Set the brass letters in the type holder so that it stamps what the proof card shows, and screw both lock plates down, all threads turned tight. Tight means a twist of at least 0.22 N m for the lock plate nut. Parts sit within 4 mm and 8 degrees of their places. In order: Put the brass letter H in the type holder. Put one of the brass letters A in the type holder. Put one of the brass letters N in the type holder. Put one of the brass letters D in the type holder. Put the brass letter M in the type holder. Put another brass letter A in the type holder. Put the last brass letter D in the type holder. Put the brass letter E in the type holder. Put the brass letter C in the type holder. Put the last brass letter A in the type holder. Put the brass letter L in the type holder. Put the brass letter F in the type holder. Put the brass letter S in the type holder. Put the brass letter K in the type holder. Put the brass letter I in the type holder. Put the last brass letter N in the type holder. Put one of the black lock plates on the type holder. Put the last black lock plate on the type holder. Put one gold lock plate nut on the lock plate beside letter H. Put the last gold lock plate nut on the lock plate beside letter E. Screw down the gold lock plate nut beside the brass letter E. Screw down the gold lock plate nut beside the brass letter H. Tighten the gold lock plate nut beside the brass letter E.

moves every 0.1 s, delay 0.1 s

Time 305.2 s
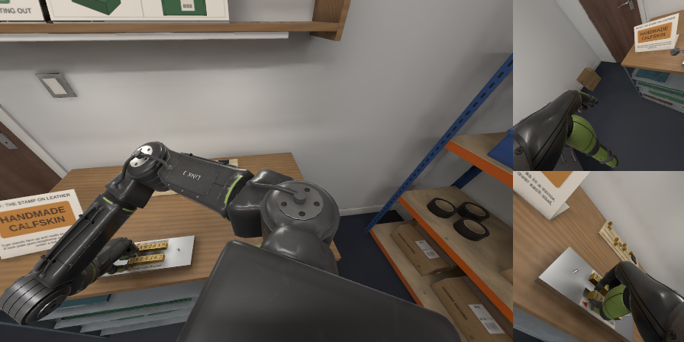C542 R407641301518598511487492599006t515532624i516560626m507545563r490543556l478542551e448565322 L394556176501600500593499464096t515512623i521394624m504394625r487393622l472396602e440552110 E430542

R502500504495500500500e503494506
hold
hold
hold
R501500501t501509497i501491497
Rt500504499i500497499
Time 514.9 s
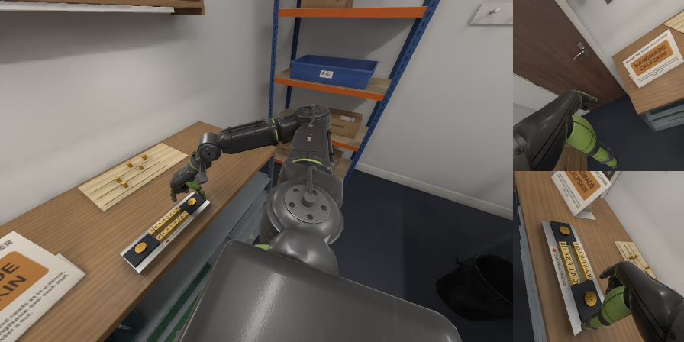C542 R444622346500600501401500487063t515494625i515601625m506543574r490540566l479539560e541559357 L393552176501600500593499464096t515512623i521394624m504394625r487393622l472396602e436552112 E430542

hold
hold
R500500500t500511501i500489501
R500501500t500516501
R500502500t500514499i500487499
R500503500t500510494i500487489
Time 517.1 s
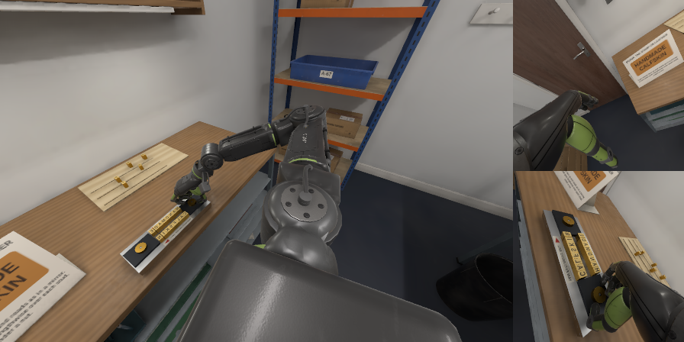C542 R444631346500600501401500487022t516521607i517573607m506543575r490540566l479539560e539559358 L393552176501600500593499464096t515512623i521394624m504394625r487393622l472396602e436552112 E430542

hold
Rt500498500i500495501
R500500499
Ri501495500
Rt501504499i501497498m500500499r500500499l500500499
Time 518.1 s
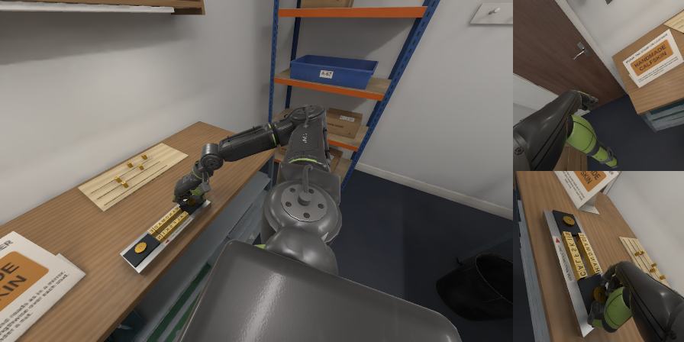C542 R444631346500600500401500487014t517525607i518565608m506543571r490540563l479539557e539559358 L393552176501600500593499464096t515512623i521394624m504394625r487393622l472396602e435552112 E430542

R500500500500506500500i504480488m500500497r500500497l500500498
R500500501500510500500m500500497r500500497l500500498
R501500501500513500500
R501501499500514500500m500500497r500501497l500501498
R501501499500514499500
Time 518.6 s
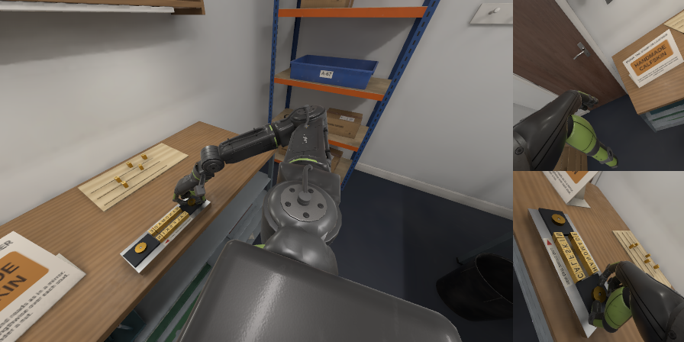C542 R444631346500600500400500503014t515526607i520565608m506543566r490540559l479540553e539559357 L393552176501600500593499464096t515512623i521394624m504394625r487393622l472396602e436552112 E430542

R500501500500515499500
R500501500500515500500m500501498r499501499l500501499
R500501500500515500500
R500501500500515500500
R501501500500514499500t507518491m500501499r500502499
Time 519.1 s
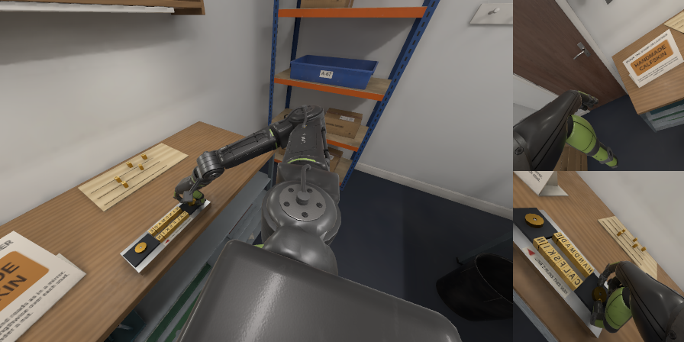C542 R444631346500600500405500530014t513526607i521565608m506544563r490541556l478542551e538559358 L393552176501600500593499464096t515512623i521394624m504394625r487393622l472396602e435552112 E430542

R501501500500514499500
R501501500500515500500
R501500499500515500500
R500500499500514499500t508518491
R500500499500514499500
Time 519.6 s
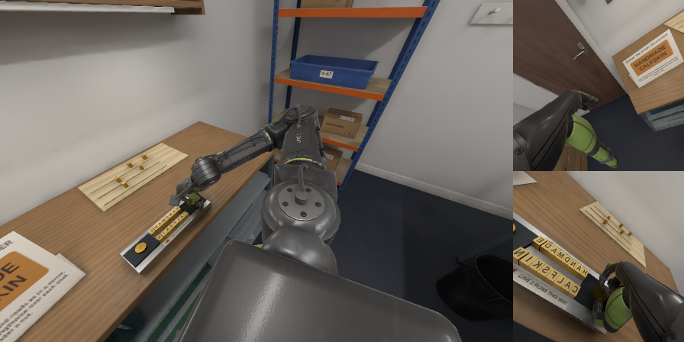C542 R445631346501600501416500554013t514527606i521565608m506545562r490543556l478542551e534559359 L393552176501600500593499464096t515512623i521394624m504394625r487393622l472396602e436552112 E430542

R501500499500515500500
R501501499500513500500
R501501499500509500500
R501501499500506499500t509517491
R501501500500506499500
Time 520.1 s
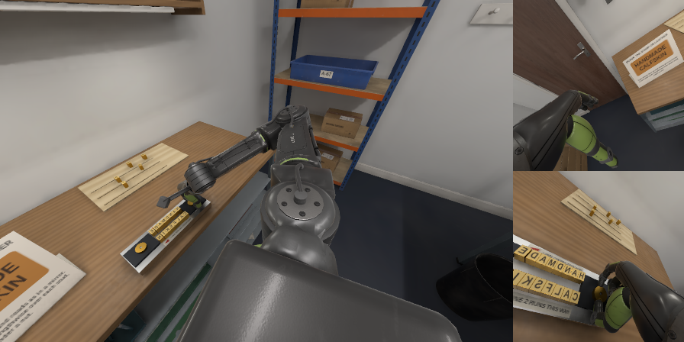C542 R445631346500600501429500570013t513528606i521565608m506545562r490543556l478542551e529560360 L393552176501600500593499464096t515512623i521394624m504394625r487393622l472396602e436552112 E430542

R500499500500499501500
hold
R500499499500499500500
hold
Rt509517491
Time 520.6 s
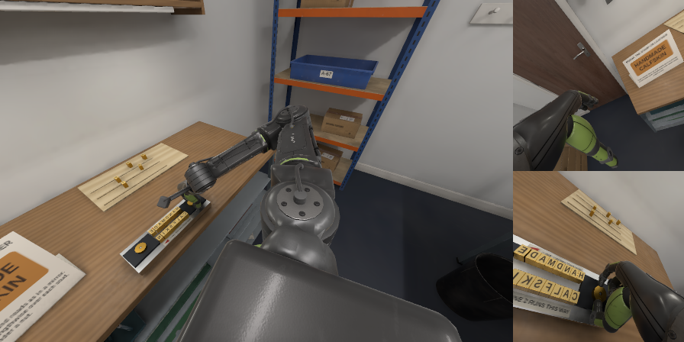C542 R444631346500600501428499569013t514528607i521565608m506545562r490543556l478542551e529560360 L393552176501600500593499464096t515512623i521394624m504394625r487393622l472396602e435552111 E430542

R500500499t506510497i500487494
Rt501501500i500499500
Rt500498500i500502500
Rt499495501i500504500
R500497500t499492500i499508500m500499502r500499502l500499501
R500491500t501492500i498508500m500498507r500498504l501498503
R496485494500496500500t502496499i497505499m500498507r500497505l500499503
R488483481500488500500t502500500i497501500m500499507r500499506l501499505
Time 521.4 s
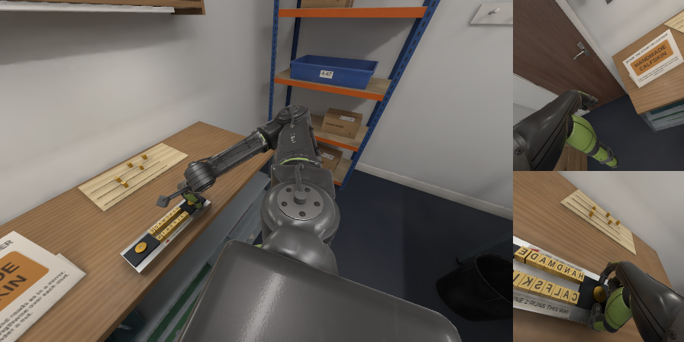C542 R445629346500600501428500570024t514520607i520573608m506544565r490542558l478541552e529560360 L393552176501600500593499464096t515512623i521394624m504394625r487393622l472396602e436552112 E430542

R480486468500480500500t501501500m500500505
R474494459500474500500t501501500m500501504r500500504l501499504
R470500453500471500500i499499500l500500502
R469503451499469500500r500500502l500500502e459499500
R470503452499470500500r500500501e458497498
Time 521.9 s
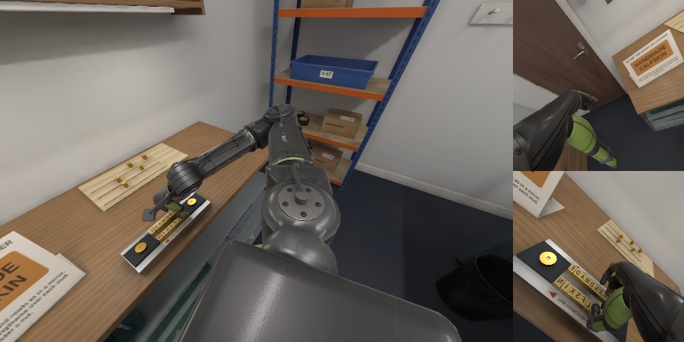C542 R433625328500600501407500537024t516520607i517574608m506544574r490540565l479539559e518560361 L393552176501600500593499464096t515512623i521394624m504394625r487393622l472396602e436552112 E430542

R473502455500472500500e458498495
R478502463500477500500e465500494
R485501476499484500500e477500495
R492501487499491500500e487499497
R498500495
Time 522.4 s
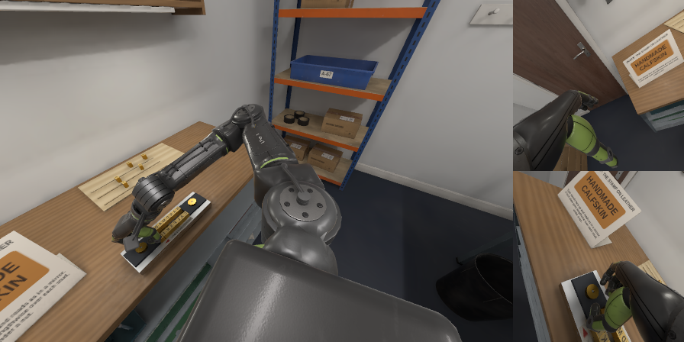C542 R419627307501600501400502491024t517520607i517573608m506544574r490540566l479539560e498559359 L393552176501600500593499464096t515512623i521394624m504394625r487393622l472396602e436552112 E430542

hold
R501498501500500501500
hold
hold
hold
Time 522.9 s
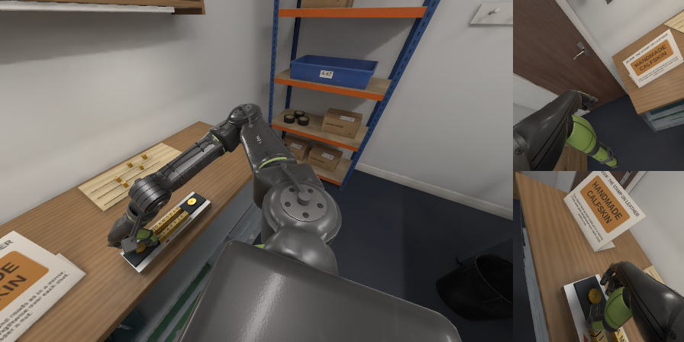C542 R418626305501600501401501488024t517520607i517573608m506544574r490540566l479539560e497558359 L393552176501600500593499464096t515512623i521394624m504394625r487393622l472396602e436552112 E430542

hold
hold
R501499501
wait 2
R501499500
hold
R501501500
R501504500
R501507500
R501508500
R501507500
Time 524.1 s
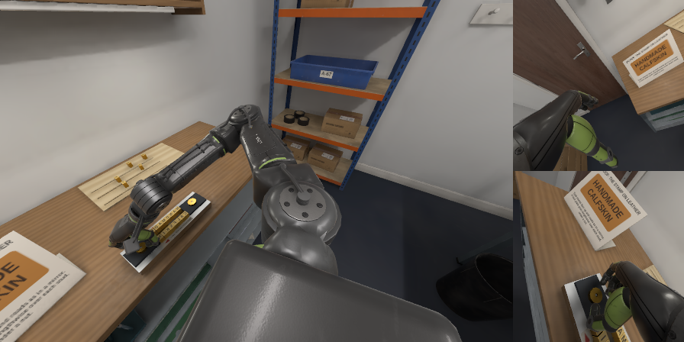C542 R419628306501600501401501488024t517520607i517573608m506544574r490540566l479539560e497559359 L393552176501600500593499464096t515512623i521394624m504394625r487393622l472396602e436552112 E430542

R501505500
hold
hold
Rt501505500i501495500
hold
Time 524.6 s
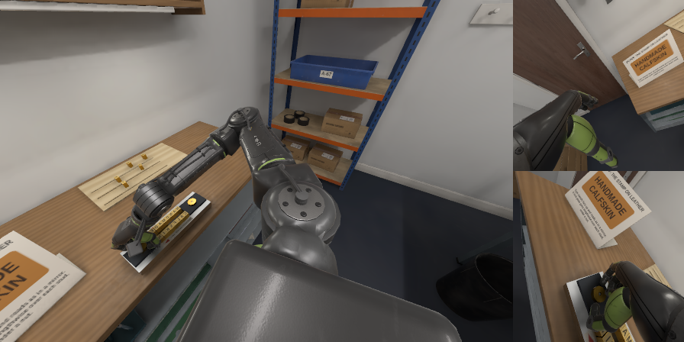C542 R419631305501600501401501488023t517520607i517573608m506544574r490540566l479539560e497561359 L393552176501600500593499464096t515512623i521394624m504394625r487393622l472396602e436552112 E430542

Ri500495500
R501499501t500502500i500495500
Ri501495500
Rt499499500i500499500
Rt500505498i501493497m500500499r500500499l500500499
Rt501514494i503486492m500500497r500500497l500500497
Rt502520491i504481488l501500497
